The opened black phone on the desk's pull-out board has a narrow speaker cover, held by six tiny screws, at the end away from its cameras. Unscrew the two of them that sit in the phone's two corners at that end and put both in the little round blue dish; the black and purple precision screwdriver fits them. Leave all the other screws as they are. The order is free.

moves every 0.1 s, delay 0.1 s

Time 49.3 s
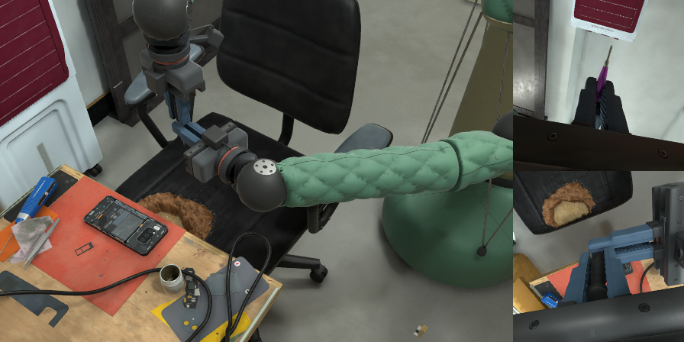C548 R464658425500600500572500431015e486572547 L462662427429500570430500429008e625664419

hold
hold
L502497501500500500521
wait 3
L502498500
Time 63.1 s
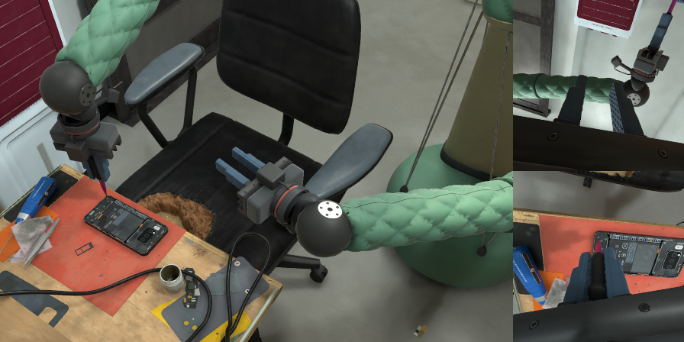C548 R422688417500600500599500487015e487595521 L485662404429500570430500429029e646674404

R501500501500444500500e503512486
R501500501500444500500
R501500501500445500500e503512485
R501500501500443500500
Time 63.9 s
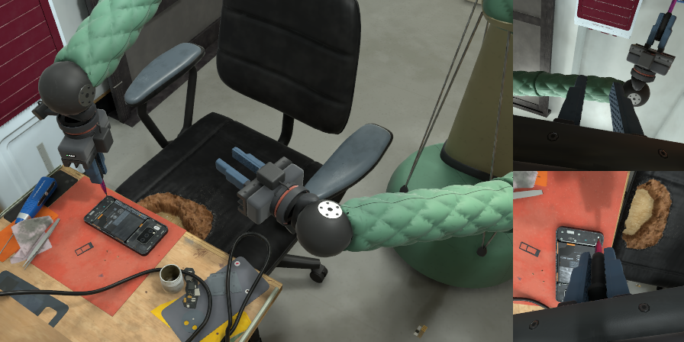C548 R421688417500600500507500600015e487597522 L485662404429500570430500429029e646674404

R501500501500445500500e503509485
R501499501500448500500
R502495501500466500500
R502492501501490500500
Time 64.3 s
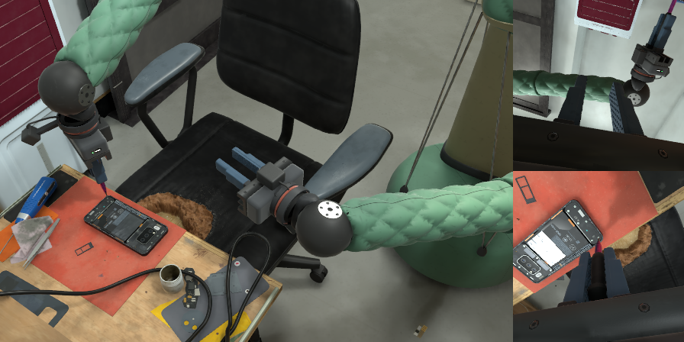C548 R421688417500600500435500576015e487598522 L485662404429500570430500429029e646674404

R501491501500520500500
R502494500500543500500e503503484
R502497501500553500500e503503484
R502497500501555501500
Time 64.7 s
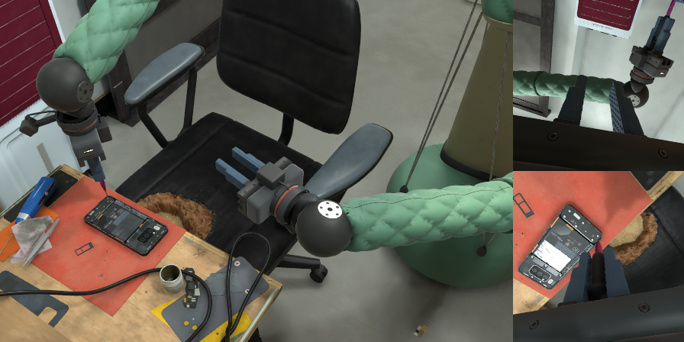C548 R421686417501600500469500595015e487597523 L485662404429500570430500429029e646674404

R501498502500556500500e502506484
R502498501500556500500
R502497501500555500500
R502497500500555500500e503505484
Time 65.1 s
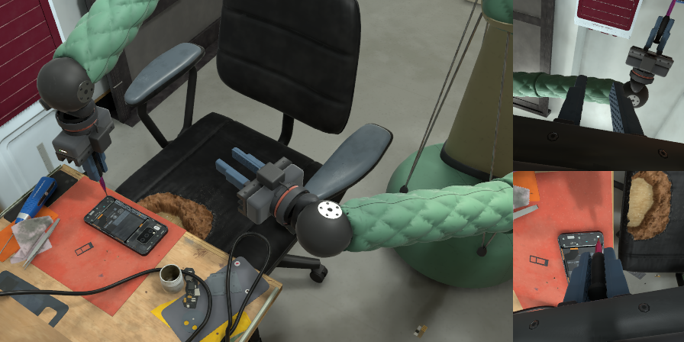C548 R421686417500600500549500587015e487596522 L485662404429500570430500429029e646674404

R502497501500554500500
R502496500500556500500e503504484
R502498501501555500500e504504483
R502498501501555500500
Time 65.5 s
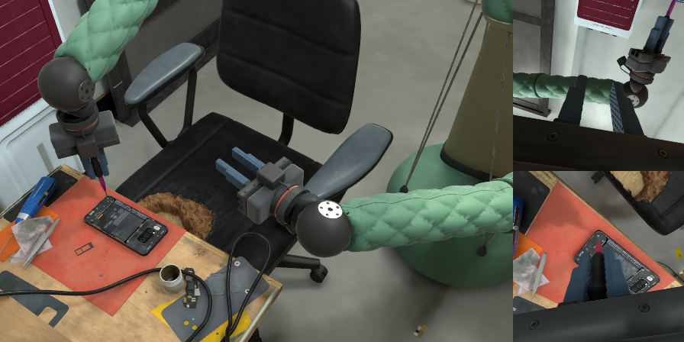C548 R421686417500600500599500515015e487594522 L485662404429500570430500429029e646674404

R502498501500555500500
R502498500500555500500e504504485
R502498500500556500500
R502496499500555500500
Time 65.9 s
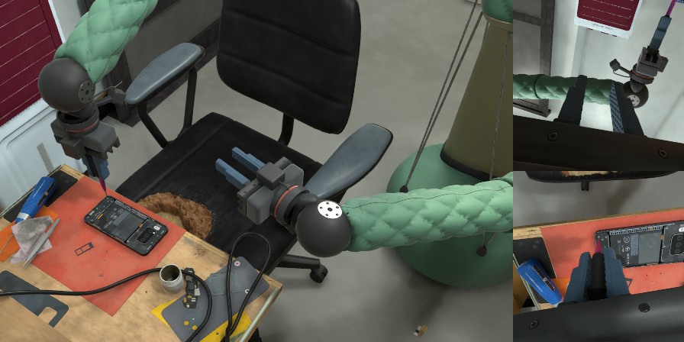C548 R422686417500600500579500439015e487593521 L485662404429500570430500429029e646674404

R502497501500556500500e503505485
R501497501500555500500
R501497500500556500500
R502498500500556500500e503505483
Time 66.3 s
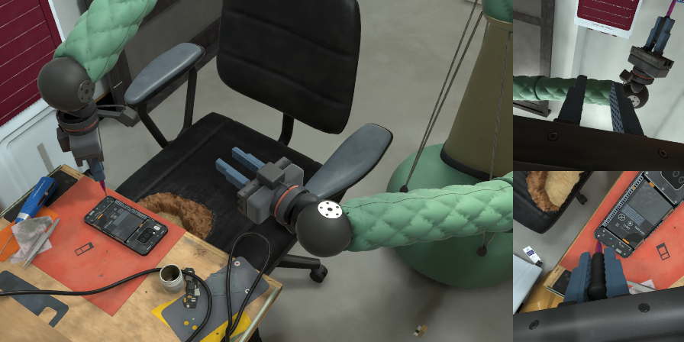C548 R422686417500600500520500402015e487592521 L485662404429500570430500429029e646673404

R502498500500556500500
R501497500500556500500
R501497501500555500500e504505482 Le491494503
R501497501501556500500
